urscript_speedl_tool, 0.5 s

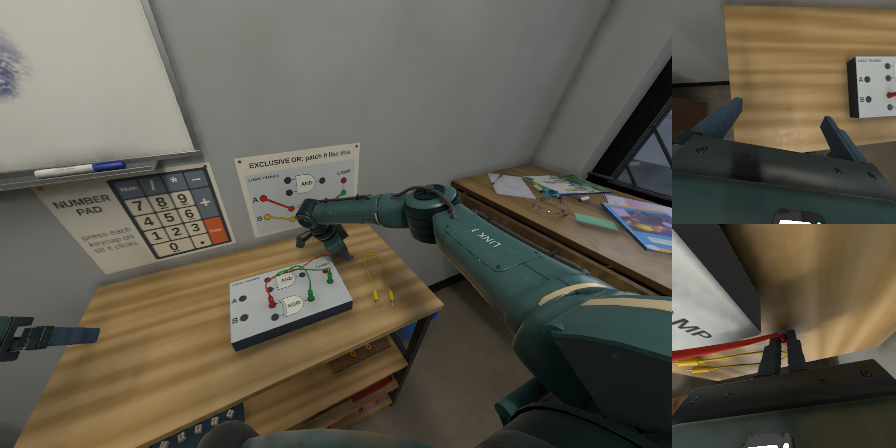R 33 492 520, 48 86 17, -32 -1 95, 10. L -429 329 167, -7 87 49, 99 0 13, 110. Base. Camera 1290, 0 58 81, 100 0 0

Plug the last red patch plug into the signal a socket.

speedl(in_tool([-0.025, 0.016, -0.109, -0.10, 0.05, 0.31]), a=5) # right
rq_move(255) # right
speedl(in_tool([0.000, 0.000, 0.000, 0.00, 0.00, 0.00]), a=5) # left
rq_move(0) # left
set_base([0.000, 0.000, 0.000])
